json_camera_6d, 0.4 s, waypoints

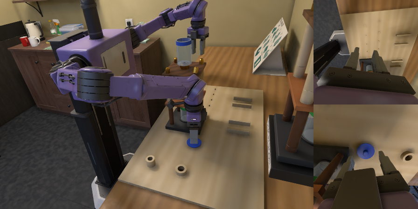R 148 117 842, 10 84 53, -12 54 -83, 72. L 211 -271 1077, 10 84 53, 79 26 -56, 38. Base. Camera 627, -10 -84 -53
{"right": {"position": [0.148, 0.117, 0.842], "rotation": [0.987, -0.018, -0.158, -0.123, 0.539, -0.833], "gripper": 0.072}, "left": {"position": [0.211, -0.271, 1.077], "rotation": [0.609, -0.475, 0.635, 0.787, 0.258, -0.561], "gripper": 0.038}, "base": [0.000, 0.000, 0.000]}

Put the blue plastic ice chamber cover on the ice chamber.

{"right": {"position": [0.150, 0.123, 0.845], "rotation": [0.986, -0.014, -0.166, -0.132, 0.539, -0.832], "gripper": 0.038}, "left": {"position": [0.211, -0.271, 1.077], "rotation": [0.609, -0.473, 0.636, 0.786, 0.257, -0.562], "gripper": 0.038}, "base": [0.000, 0.000, 0.000]}
